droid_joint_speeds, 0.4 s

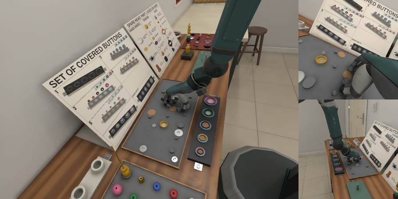R joints -30 57 113 -32 25, 509 294 4, -3 28 -96, 98 18 2, 13, tips 18 27 106, 17 66 108, 7 44 70. Torso joints 725. Camera 253 643 474, 55 -49 -68, -74 -67 -12

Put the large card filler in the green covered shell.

[0.00, -0.04, 0.03, 0.01, 0.00, 0.90, 0.000, 0.000, 0.000, 0.000, 0.000, 0.000, 0.000, 0.000, -0.005, 0.000]
